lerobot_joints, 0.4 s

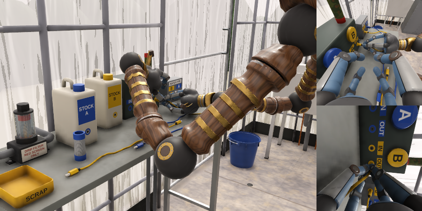R joints 69 38 -113 118 -35 -50 115, 742 -106 52, 98 14 -16, 21 -69 70, 1, tips 0 -9 180, 9 1 183, 2 12 182, -11 0 182. L joints 53 42 -67 112 80 -73 100, 683 49 144, 22 -82 -53, -59 -55 60, 44, tips 0 32 179, 32 0 179, 0 -32 179, -31 0 179. Torso joints 304. Base. Camera -87 1067 462, 57 -77 -29, -80 -60 2
{"right_j1.pos": 69.2, "right_j2.pos": 37.7, "right_j3.pos": -112.9, "right_j4.pos": 117.9, "right_j5.pos": -35.1, "right_j6.pos": -50.5, "right_j7.pos": 115.0, "right_grip.pos": 0, "right_thumb_x.pos": 0.0, "right_thumb_y.pos": -8.6, "right_thumb_z.pos": 179.9, "right_index_x.pos": 9.4, "right_index_y.pos": 0.7, "right_index_z.pos": 183.5, "right_middle_x.pos": 1.9, "right_middle_y.pos": 11.8, "right_middle_z.pos": 181.8, "right_ring_x.pos": -11.3, "right_ring_y.pos": 0.4, "right_ring_z.pos": 181.5, "left_j1.pos": 53.3, "left_j2.pos": 42.0, "left_j3.pos": -67.3, "left_j4.pos": 111.5, "left_j5.pos": 80.2, "left_j6.pos": -73.1, "left_j7.pos": 99.9, "left_grip.pos": 23, "left_thumb_x.pos": 0.0, "left_thumb_y.pos": 32.0, "left_thumb_z.pos": 178.8, "left_index_x.pos": 31.8, "left_index_y.pos": 0.1, "left_index_z.pos": 179.0, "left_middle_x.pos": 0.1, "left_middle_y.pos": -31.6, "left_middle_z.pos": 178.5, "left_ring_x.pos": -31.1, "left_ring_y.pos": 0.2, "left_ring_z.pos": 178.6, "t1.pos": 304.1, "forward.pos": 0.0, "left.pos": 0.0, "turn_left.pos": 0.0}

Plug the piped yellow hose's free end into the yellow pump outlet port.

{"right_j1.pos": 69.5, "right_j2.pos": 37.6, "right_j3.pos": -113.2, "right_j4.pos": 118.0, "right_j5.pos": -35.5, "right_j6.pos": -50.3, "right_j7.pos": 115.2, "right_grip.pos": 24, "right_thumb_x.pos": 0.0, "right_thumb_y.pos": -33.0, "right_thumb_z.pos": 178.9, "right_index_x.pos": 34.1, "right_index_y.pos": 0.0, "right_index_z.pos": 178.2, "right_middle_x.pos": -0.2, "right_middle_y.pos": 34.4, "right_middle_z.pos": 178.5, "right_ring_x.pos": -34.9, "right_ring_y.pos": 0.3, "right_ring_z.pos": 178.6, "left_j1.pos": 53.3, "left_j2.pos": 42.0, "left_j3.pos": -67.3, "left_j4.pos": 111.4, "left_j5.pos": 80.2, "left_j6.pos": -73.1, "left_j7.pos": 99.9, "left_grip.pos": 23, "left_thumb_x.pos": 0.0, "left_thumb_y.pos": 32.1, "left_thumb_z.pos": 178.8, "left_index_x.pos": 32.1, "left_index_y.pos": 0.2, "left_index_z.pos": 179.1, "left_middle_x.pos": 0.0, "left_middle_y.pos": -31.2, "left_middle_z.pos": 178.5, "left_ring_x.pos": -31.4, "left_ring_y.pos": 0.2, "left_ring_z.pos": 178.7, "t1.pos": 304.0, "forward.pos": -0.1, "left.pos": 0.0, "turn_left.pos": 0.0}
